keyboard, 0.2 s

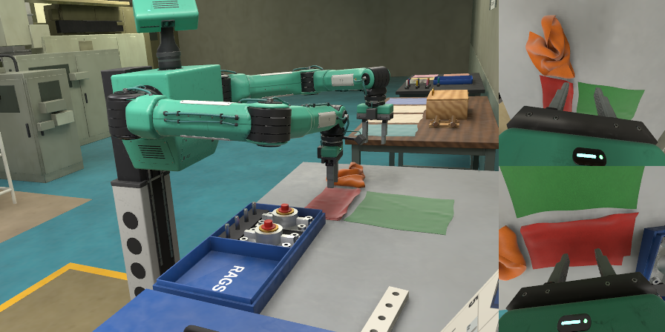R 232 450 1340, -2 100 0, -38 -1 -93, 50. L 402 356 1475, -1 100 1, 85 1 -53, 50. Base. Camera 526, -2 27 96, 100 7 0

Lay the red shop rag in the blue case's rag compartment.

R> d3 f20 w5 e2 L> d18 f2 s13 q2
